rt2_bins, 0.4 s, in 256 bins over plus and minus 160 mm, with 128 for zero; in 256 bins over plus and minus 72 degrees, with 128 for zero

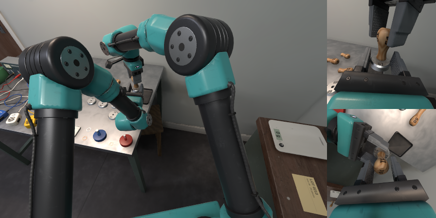R 675 17 232, 0 0 -100, 93 37 0, 44. L 667 19 180, 94 -28 20, -29 -96 0, 51. Camera 47 -13 699, 65 -11 -75, -17 -99 0

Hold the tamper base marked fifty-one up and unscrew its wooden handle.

0 128 128 127 128 128 51 134 128 128 128 128 128 128 148
